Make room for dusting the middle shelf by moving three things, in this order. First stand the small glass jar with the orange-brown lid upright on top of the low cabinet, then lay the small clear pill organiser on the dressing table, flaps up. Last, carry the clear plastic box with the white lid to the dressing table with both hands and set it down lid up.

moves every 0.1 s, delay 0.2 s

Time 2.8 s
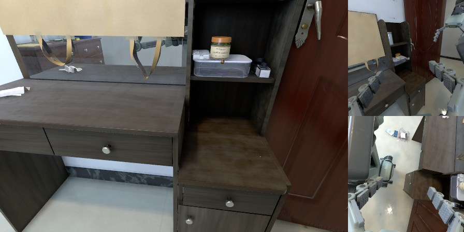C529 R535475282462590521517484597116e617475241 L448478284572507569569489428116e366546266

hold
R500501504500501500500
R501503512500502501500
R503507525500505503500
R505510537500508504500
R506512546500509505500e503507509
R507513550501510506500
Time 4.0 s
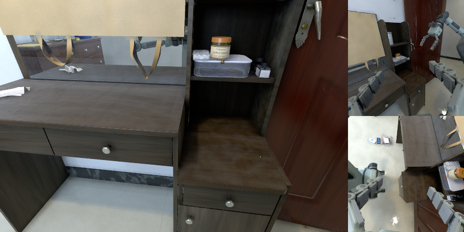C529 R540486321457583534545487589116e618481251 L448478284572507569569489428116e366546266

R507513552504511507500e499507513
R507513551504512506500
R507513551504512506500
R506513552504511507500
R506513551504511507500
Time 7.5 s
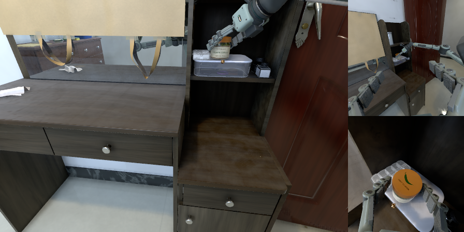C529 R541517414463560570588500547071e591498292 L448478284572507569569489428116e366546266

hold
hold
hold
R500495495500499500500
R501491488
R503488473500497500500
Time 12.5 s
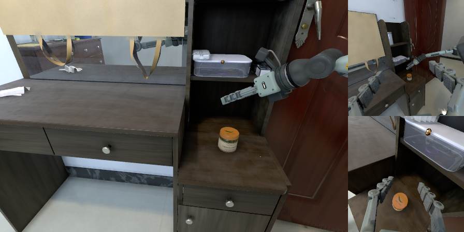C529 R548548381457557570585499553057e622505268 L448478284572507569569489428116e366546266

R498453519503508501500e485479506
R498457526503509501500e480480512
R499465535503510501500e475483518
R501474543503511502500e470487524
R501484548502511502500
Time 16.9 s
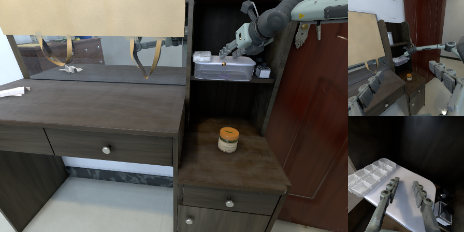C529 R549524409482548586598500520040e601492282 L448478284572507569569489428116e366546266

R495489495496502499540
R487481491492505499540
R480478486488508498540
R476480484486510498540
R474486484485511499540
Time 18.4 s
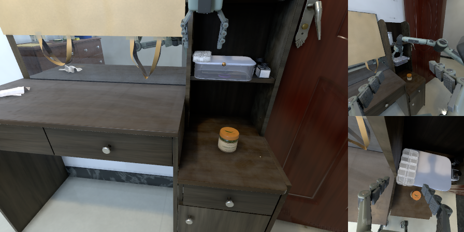C529 R522514394508587549598500483090e558482293 L448478284572507569569489428116e366546266

hold
hold
R500505503500500500492
R501510507
R502515510
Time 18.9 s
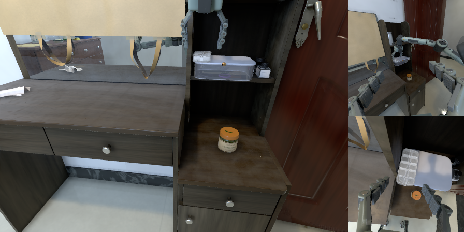C529 R522514395509587549598500483090e557483293 L448478284572507569569489428116e366546266

R502517511
R501514509
R501510506
R501505503
hold
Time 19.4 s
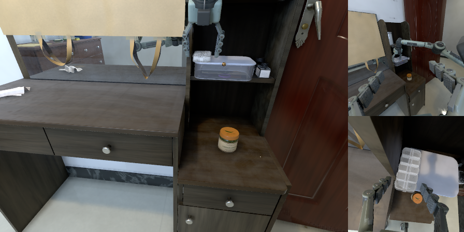C529 R522522400509587549598500483082e555488296 L448478284572507569569489428116e366546266

hold
R500500500500501500471
hold
hold
hold
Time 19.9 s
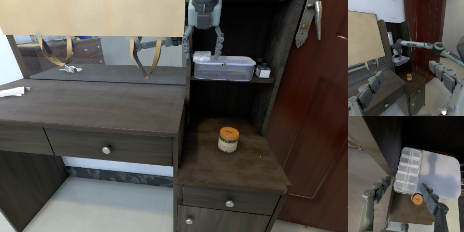C529 R523523400509587549598500482082e555488296 L448478284572507569569489428116e366546266

hold
hold
hold
hold
hold
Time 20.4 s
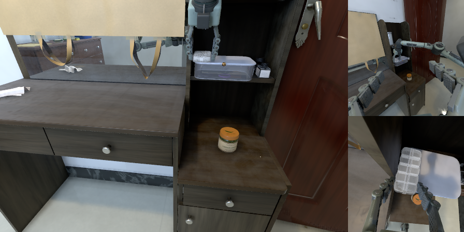C529 R523523400509587549598500482062e555488296 L448478284572507569569489428116e366546266

hold
R501496495
R501491487
R501485473501502500500
R498484461500503500500e524470477
R492487454499503500500
R485492454
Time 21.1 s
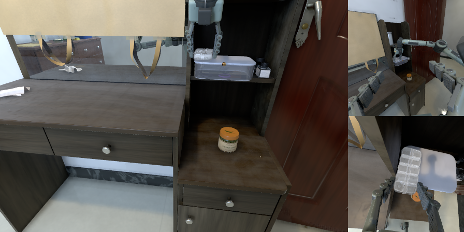C529 R523519394510586550598500480062e561483292 L448478284573507568569489428116e366546266

R473500463
R463507476499498500500
R458518494499496500500
R460525508499495500500
R466531520500495501500
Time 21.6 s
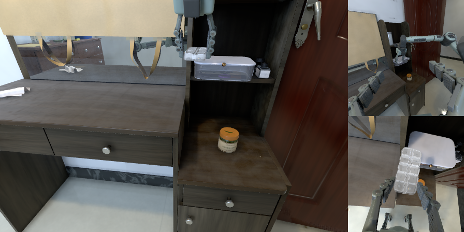C529 R509518373510586549598500480062e562473285 L448478284573507569569489428116e366546266

R473534528501496501500
R481537532
R487539533501498500500
R492540532
R495541530
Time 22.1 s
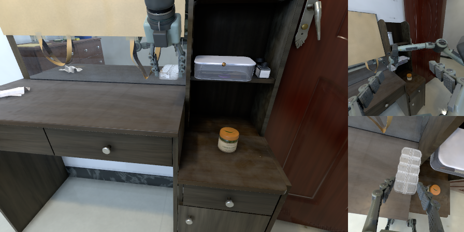C529 R494537386507587549599500486062e547488296 L448478284572507569569489429116e366546266

R497538524
R498533517
R500524510
R501515504
R501507501
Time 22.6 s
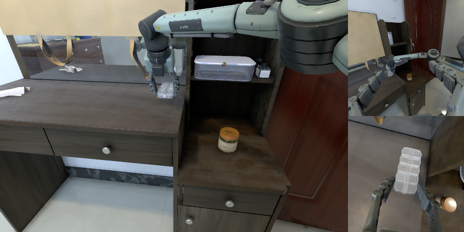C529 R491557399507587549599500487062e540502302 L448478284572507569569489428116e366546266

hold
hold
R500501500500500500524
hold
hold
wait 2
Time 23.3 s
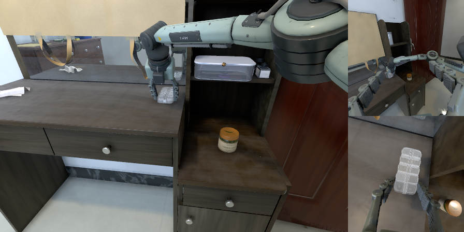C529 R491560399506587550599500487062e540503302 L448478284572507569569489428116e366546266

hold
hold
hold
hold
hold
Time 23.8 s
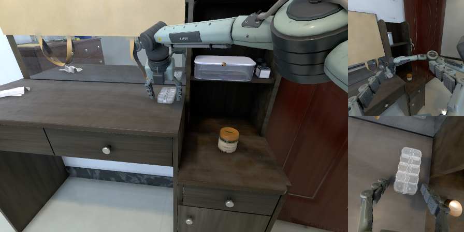C529 R491560399506587550599500487086e540503302 L448478284572507569569489428116e366546266

R501495499501499501500 L502504506499501498500
R502488496502499502500 L505508514497502496500
R507480492504498505500e526475493 L509514525494503494500
R513474488505497507500 L512519534492503492500
R523473485506497509500 L516523539490504490500
R528476483506497511500 L518524541490504489500
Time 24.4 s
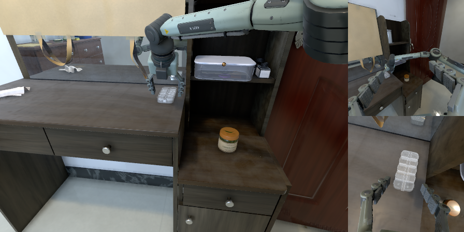C529 R494552396499583555599507490086e552493299 L452484295576506565564477427116e371556272

R535479483505497513500 L519523542489503489500
R539481484504497514510 L519522543488503490480
R543484485503497515500 L520522543489503490500
R545487486503498516500 L520522542489503490500
R545490488502498517500 L521522542488503491500e516516507
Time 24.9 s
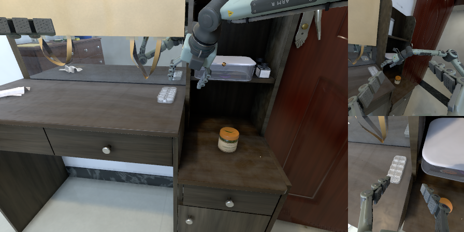C529 R514540387476574563595532498086e587486287 L462496318582502558551450430116e381574275

R545492490502498517500 L522521542487503491500e517513511
R545495493501499517500 L523521542487503491500
R543496495501499518500 L523521541487502491500
R539497497501500518500 L523521541487502491500
R538498499500500518500 L524520541487502492500
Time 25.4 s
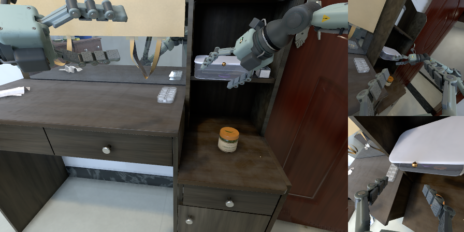C529 R538535381452559565579561502096e617501272 L475508341586501552535426442096e391581280

R535500502500500518500 L524520541487501492500
R533501503500501518500 L525520540487501492500e528509516
R529501504500501519500 L524520539487501492500e529508516
R527501505500501519500 L524519538487501493500e528505516
R525503506499501518500 L525520539487501493500
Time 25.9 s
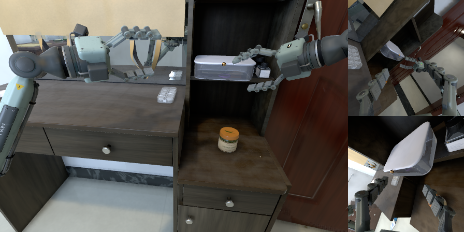C529 R557535382435539566553585502096e628520263 L489519363588499548520410461096e405586290

R521502506499501518500 L525519538487501493500
R518502507500501518500 L525519537487501493500
R517502507500502518500 L525519537487500493500
R513502506500502518500 L525519536487499494500
R509501506501501517500 L524517533488499495500
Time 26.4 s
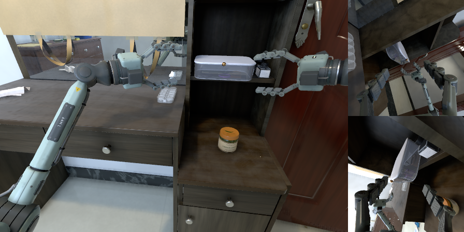C529 R569536386427515567520598499096e630535262 L503530384589499545507401485096e421586298

R506500505501501512500 L517513525491500496500
R503500503500501508500 L510508516494500497500
R501499500500500504500 L504503508497499499500
R500500500
hold
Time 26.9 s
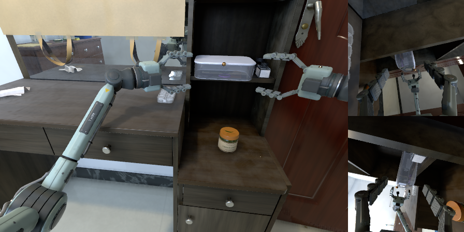C529 R572536388427500568500600500096e629543262 L511536396590500545500400499096e430583303

hold
R495501504500501500484 L506501504500500500484
R489500509 L512500507
R484500514 L518500510500501500500
R483500516500501500500 L521500511
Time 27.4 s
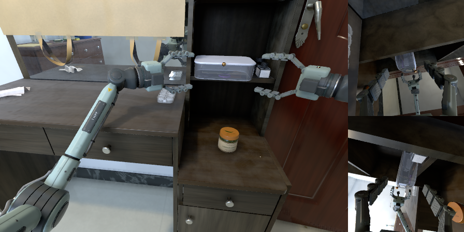C529 R570536389427500569500600500096e629543263 L513536397589500545500400500096e431583303

R485501514e492496513 L519500510
R489500510 L514500507
R495499505 L507500503
L502500501
hold
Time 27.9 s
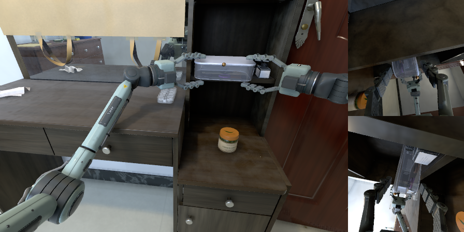C529 R563537396428500569500600500080e624542270 L523537402590500544500400500080e439579307

R500500500500500500470 L500499500500500500470
L500500500
hold
hold
hold
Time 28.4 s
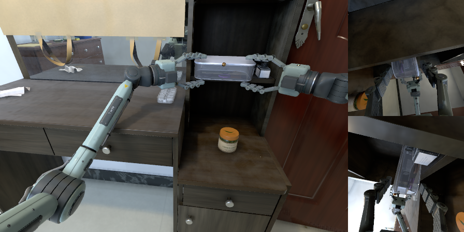C529 R563536396428500569500600500078e624542270 L523536402590500544500400499075e439579307

hold
hold
hold
hold
hold
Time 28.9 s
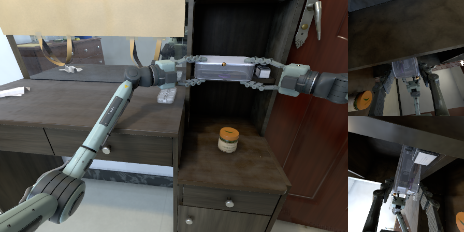C529 R563537396428500569500600500059e624542270 L523537402590500544500400500059e439579307

R499496493 L500496494
R499492484500501500500 L500492486500501500500e497505497
R497489471 L498489473500502499500e492510493
R494491460500502500500 L495491463500502499500e485514488
R489494454501502500500 L490494458500503500500e481516485
R484497455 L485497458500503500500
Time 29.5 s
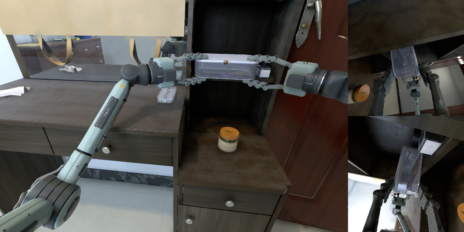C529 R561533384430500572500600500060e631539259 L521533391591500542500400500060e434583304

R477500460500499499500 L477501461
R469502464 L469502464
R462504471500497500500 L462504470500500500500
R459506478500495500500 L458506475
R456507482 L456507479500499500500
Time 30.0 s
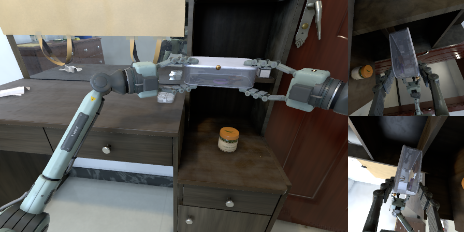C529 R547533362433500574499600500060e636535247 L507533370591500541500400500060e419591292

R455507484501495500500 L455508481500499500500e473509470
R455508485501495500500 L454508482500499500500
R455508485500495499500 L454508482500499499500
R454508484 L454508482500499499500
R455509484500496500500 L454509482500499500500
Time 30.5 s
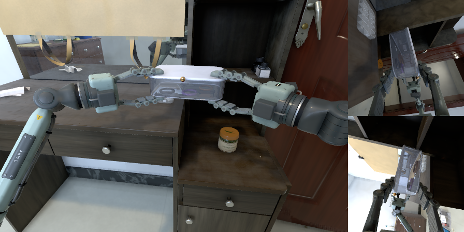C529 R522538353430500571500600500059e632532257 L482538359590500544500400500060e403596275

R456512484 L455511482e486506468
R456514484500496500500 L456513483500499500500e492508468
R457517486 L456516484e494508468
R459521487501496500500 L459520485e497508470
R467526490 L467525489
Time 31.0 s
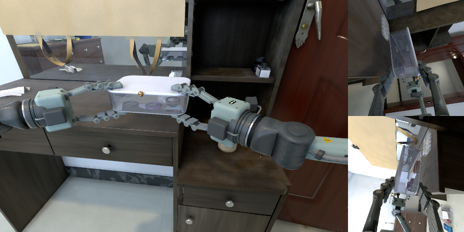C529 R498545344428500570500600499059e622535275 L457545349589500546500400500060e396600256

R476527494 L476527494
R486523497 L486523498500500499500
R494516499 L494516500
R498508500 L499508500
R499503499
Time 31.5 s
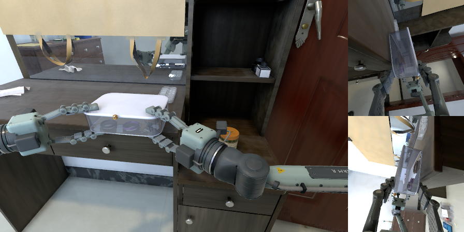C529 R487557341427500569500600500059e614546282 L446557346589500547500400500060e398603246

hold
hold
R499501500499498500518 L499500501499500500518
hold
hold
hold
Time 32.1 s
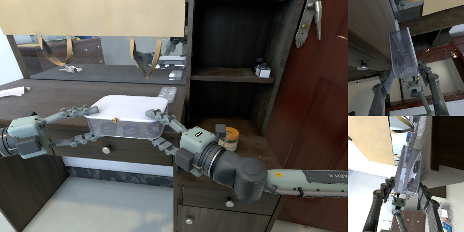C529 R486558341427499569499600500059e614547282 L446558346588500547501400499060e398604246

hold
hold
hold
hold
R500500499 L500500499
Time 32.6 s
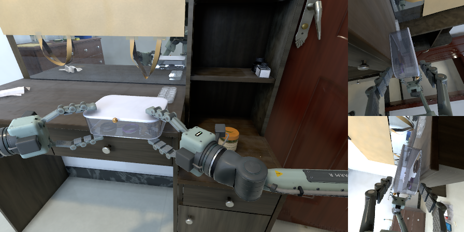C529 R486558341426500567500600500078e614547282 L446558346588500547500400500078e398603246

R500500495 L500500495
R499500488 L499500488
R497500479 L497500479
R496500473e500500500 L496500473
R497500477 L497500477
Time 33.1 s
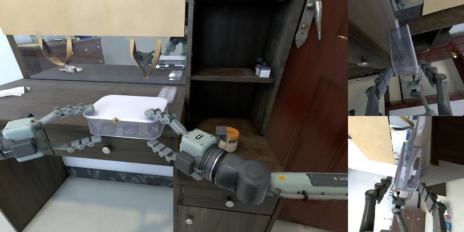C529 R486558335426500567500600500078e614547281 L445558341588500547500400500078e398604241

R498500485 L499500485
R499500493 L500500493
hold
hold
R499493500 L501494500
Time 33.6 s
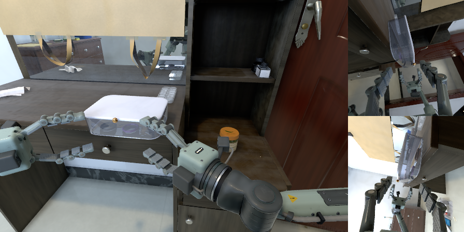C529 R485558328426500568500600500078e614547281 L445558333588500547500400500078e398605234

R498486500 L501487500
R498480502 L502479501e494495512
R498476505 L503476504
R498479512 L504480511
R499486520 L505486519
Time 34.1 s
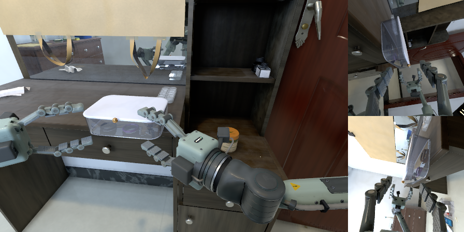C529 R484550329426500567500600500078e614541283 L446550334588500547500400500078e395603239

R502493525e499489502 L505493525
R504498527 L504498527
R504500528 L504500528
R504501527 L503500527
R503500522 L502501522
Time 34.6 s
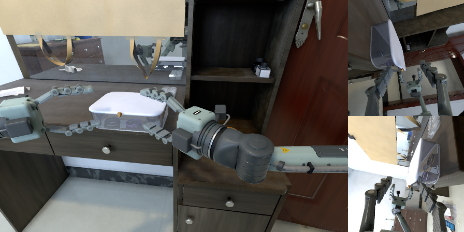C529 R485546343426500567500600500078e613537284 L448546348589500546500400500078e392598253

R502500516 L502501515
R501500508 L501500508
hold
hold
hold
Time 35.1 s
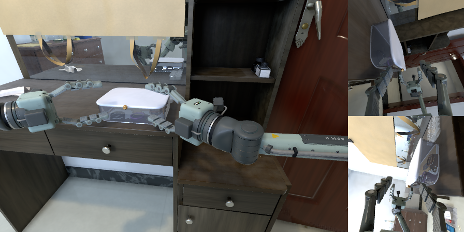C529 R486546350426500567500600500078e612537285 L449546355589500546500400500078e392596258

R502499493 L497498493
R503496484 L493496485
R505493472 L488494474e498504483
R506492465 L485493468e499505478
R505493470 L488493473
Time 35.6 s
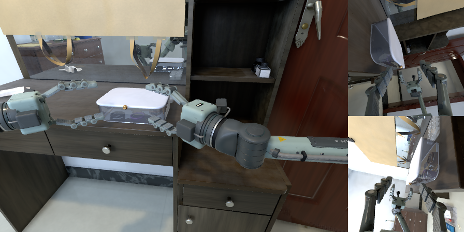C529 R487544343426500567500600500078e615536282 L446544348588500547500400500078e392597253

R503495480 L493495482
R501498491 L496498491
hold
hold
hold
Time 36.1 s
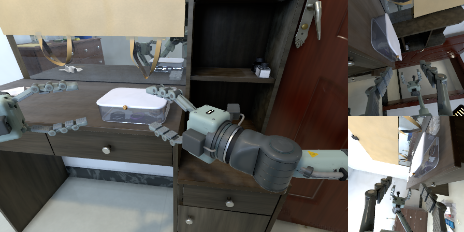C529 R489542333426500568500600500078e618534279 L442542339588500547500400500078e391598247

hold
hold
hold
hold
hold
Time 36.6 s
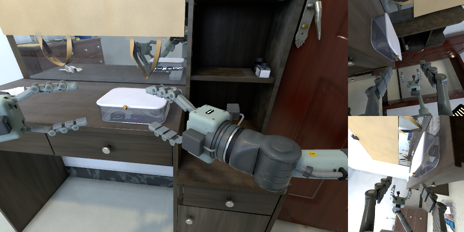C529 R489542333426500567500600500078e618534279 L442542339588500547500400500078e391598247

hold
hold
hold
hold
hold
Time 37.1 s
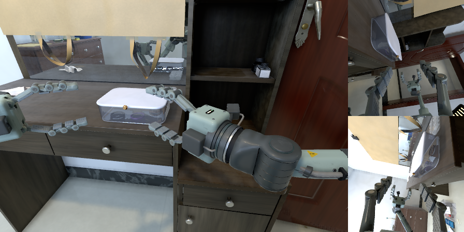C529 R489542333426500567500600500078e618534279 L442542339588500547500400500078e391598247

done
